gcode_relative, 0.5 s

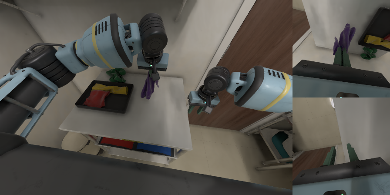R 481 -195 90, -1 0 -100, -4 100 1, 36. L 557 36 238, 40 -1 -92, 1 100 0, 2. Base. Head 8 50. Camera 176 11 519, 64 9 -76, 15 -99 0

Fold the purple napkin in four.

T2 G91 G1 X-45.3 Y-2.4 Z59.4 A-0.1 B-3.5 C0.0 S0.0
